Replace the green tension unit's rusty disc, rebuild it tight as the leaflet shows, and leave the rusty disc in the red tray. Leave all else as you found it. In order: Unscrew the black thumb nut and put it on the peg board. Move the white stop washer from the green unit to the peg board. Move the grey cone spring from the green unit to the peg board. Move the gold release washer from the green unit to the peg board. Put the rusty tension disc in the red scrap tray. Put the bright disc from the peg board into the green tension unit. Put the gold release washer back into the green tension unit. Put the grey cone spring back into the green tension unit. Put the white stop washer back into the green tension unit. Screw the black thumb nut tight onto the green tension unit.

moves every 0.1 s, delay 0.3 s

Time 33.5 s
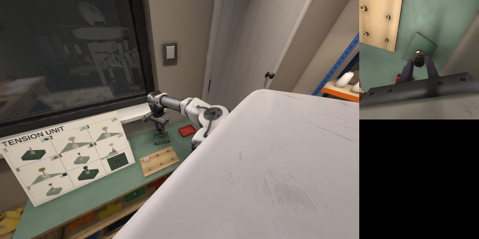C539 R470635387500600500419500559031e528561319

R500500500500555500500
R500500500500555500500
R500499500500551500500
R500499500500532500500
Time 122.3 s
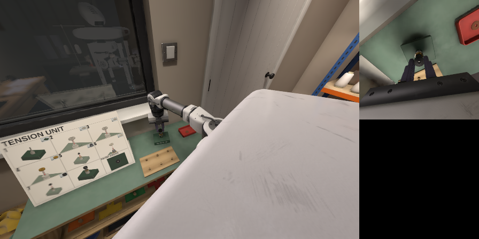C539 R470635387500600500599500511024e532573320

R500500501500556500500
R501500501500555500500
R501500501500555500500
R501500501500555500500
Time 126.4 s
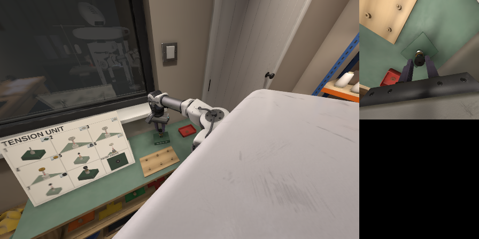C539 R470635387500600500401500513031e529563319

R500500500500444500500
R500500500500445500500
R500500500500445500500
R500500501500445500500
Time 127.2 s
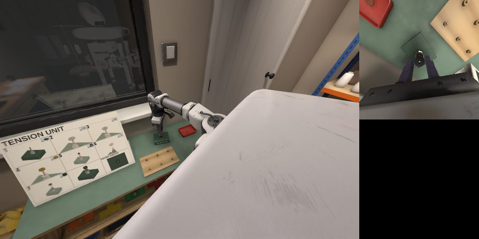C539 R470635387500600500497500400031e531569319

R500501499500445500500
R501501499500445500500
R500500500500449500500
R500500500500468500500
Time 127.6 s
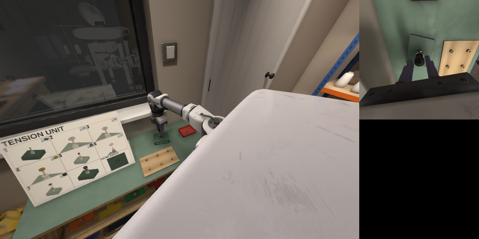C539 R470635387500600500572500431031e531571320

R500500500500488500500
hold
R500500500500501500488
hold
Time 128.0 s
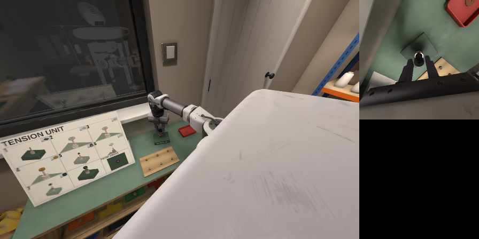C539 R470635387500600500599500484031e532573320

hold
hold
hold
hold
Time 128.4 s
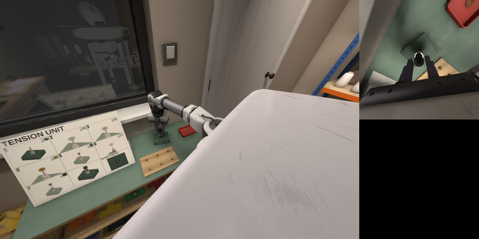C539 R470635387500600500599500483025e532573320

R500500500500503500494
R500500500500523500500
R500500500500544500500
R500500500500553500500
R500500501500555500500
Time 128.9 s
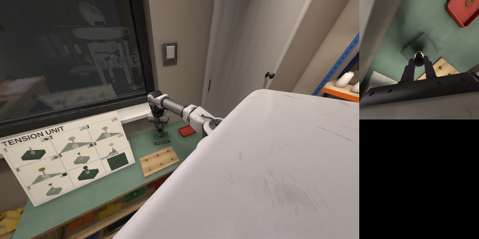C539 R470635387500600500598500482024e532573320

R501500501500556500500
R501500501500556500500
R501500501500555500500
R501500501500555500500
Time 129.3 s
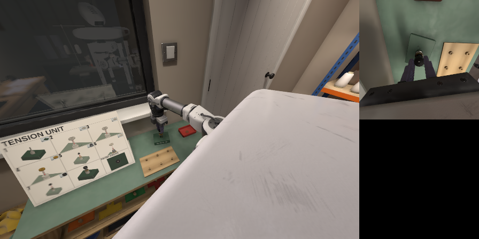C539 R470635387500600500561500421024e531571320

R501500501500555500500
R501499501500556500500
R501499500500556500500
R501500500500555500500e499496500
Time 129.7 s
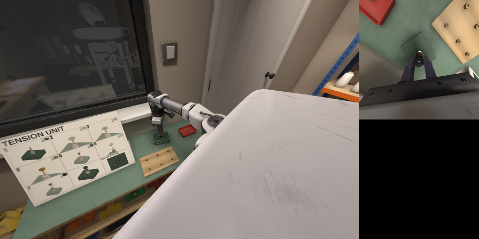C539 R470635387500600500482500402024e531569320

R501500500500555500500
R501500500500556500500
R501500500500556500500
R501500500500555500500
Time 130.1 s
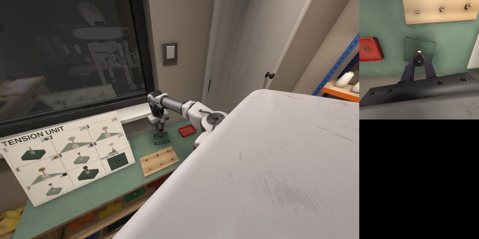C539 R470635387500600500415500447024e530566319

R501500500500555500500
R500500500500555500500
R500500500500556500500
R500500500500556500500
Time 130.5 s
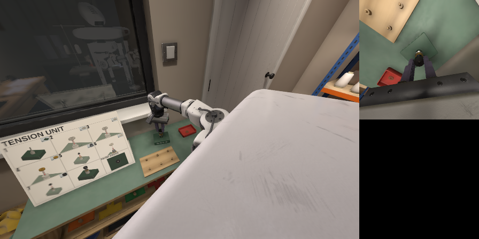C539 R470635387500600500404500527024e529563319

R500500500500555500500
R500500500500555500500
R500500500500555500500e497493499
R500499500500552500515
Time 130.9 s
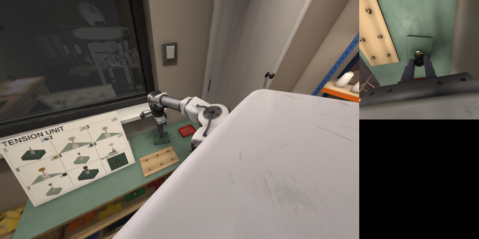C539 R470635387500600500456500590024e528559319

R500499500500532500507
R500499500500511500500
R500499500500502500500
hold
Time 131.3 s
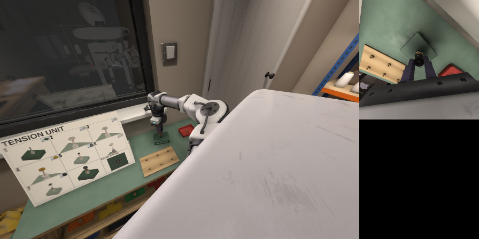C539 R470635387500600500535500594024e526555318

hold
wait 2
R500501500500478500500
R500501500500457500500
R500500500500449500500
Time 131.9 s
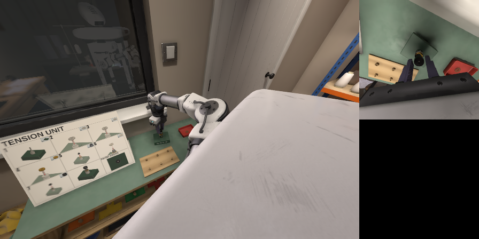C539 R470635387500600500544500590031e526555318

R500499500500448500500
R500500500500448500500
R501501500500449500500
R501500500500449500500
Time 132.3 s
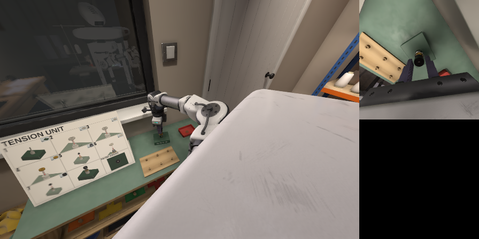C539 R470635387500600500495500600031e527557318

R500500500500448500500
R500500500500448500500
R500500500500448500500
R500500500500449500500
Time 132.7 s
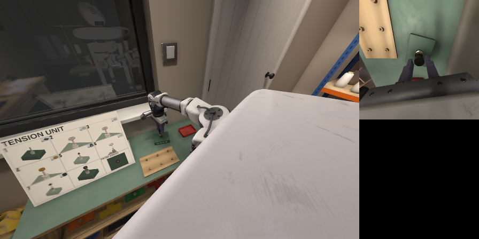C539 R470635387500600500426500567031e529561319

R500500501500449500500
R500500500500448500500
R500500500500448500500
R500500500500449500500
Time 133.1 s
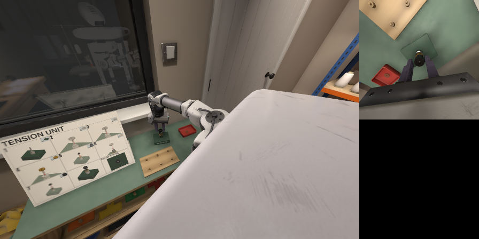C539 R470635387500600500400500496031e530564319

R500500500500449500500
R500500500500448500500
R500501500500448500500
R500501500500448500500
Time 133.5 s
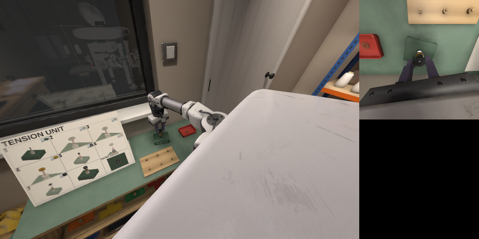C539 R470635387500600500432500427031e530567319

R500500500500449500500
R500499500500449500500
R499500500500448500500
R499501500500448500500
